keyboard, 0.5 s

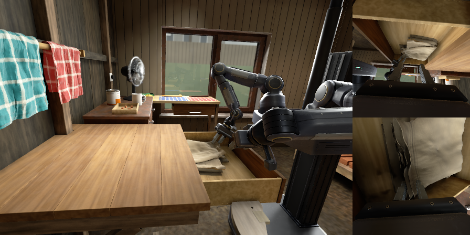R 269 447 965, -50 87 -5, -86 -50 -8, 26. L 245 270 559, -7 64 76, -100 -1 -9, 45. Base. Camera 1156, 1 28 96, 100 -4 0

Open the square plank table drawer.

R> d15 r22 w1 i1 l2 z3
